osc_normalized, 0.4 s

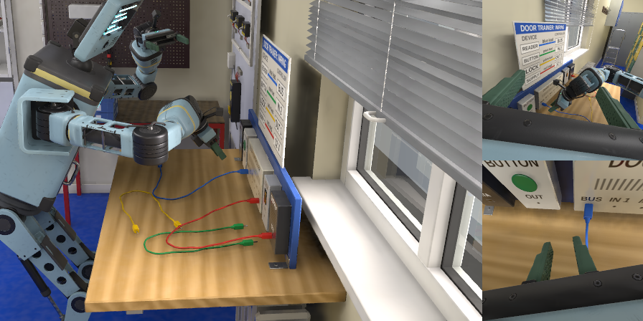R 568 -93 112, 56 17 -81, 31 -95 1, 32. L 403 139 444, 48 -87 -7, -87 -47 -15, 110. Base. Camera 422 -1914 764, 11 93 -35, 99 -11 4

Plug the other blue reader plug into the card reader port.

[-0.265, 0.189, -0.033, 0.005, 0.007, 0.440, 0.42, 0.000, 0.000, 0.000, 0.000, 0.000, 0.000, -1.00, 0.000, 0.000, 0.000]
